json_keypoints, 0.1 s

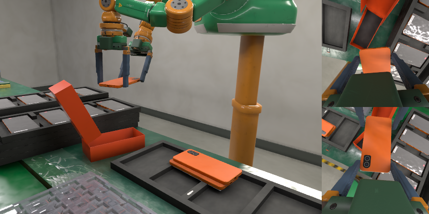R 379 106 196, 25 52 -82, 91 -41 1, 75. L 429 216 199, 2 1 -100, 91 -41 2, 80. Camera 317 967 331, -5 -96 -27, -100 5 1
{"right": {"points": [349.1, 43.4, 293.4, 335.9, 125.6, 195.0, 422.1, 86.4, 196.2]}, "left": {"points": [426.3, 215.7, 318.8, 474.8, 195.8, 199.8, 383.8, 237.2, 197.8]}}

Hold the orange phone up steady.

{"right": {"points": [349.3, 42.4, 294.8, 341.0, 123.0, 196.7, 417.8, 88.1, 197.8]}, "left": {"points": [426.0, 215.9, 319.0, 474.7, 195.8, 200.1, 383.7, 237.3, 197.9]}}
